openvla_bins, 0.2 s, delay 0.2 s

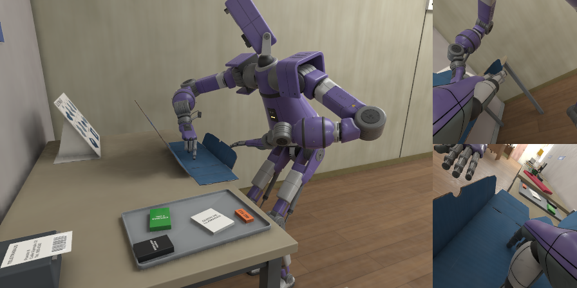R -112 44 1311, 1 96 28, 30 27 -92, 59, tips 13 -4 124, 14 97 125, 7 44 69, -10 41 61. L 148 72 1229, -22 84 49, 62 51 -59, 29, tips 56 -104 74, 27 -143 97, 5 -153 102, -18 -145 97. Base. Camera 1230, -1 -96 -29

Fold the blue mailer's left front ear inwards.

128 128 128 128 128 128 118 128 128 128 128 129 128 128 128 128 128 128 128 139 129 100 115 148 122 77 128 128 128 128 128 128 128 128 128 128 128 128 128 128 128
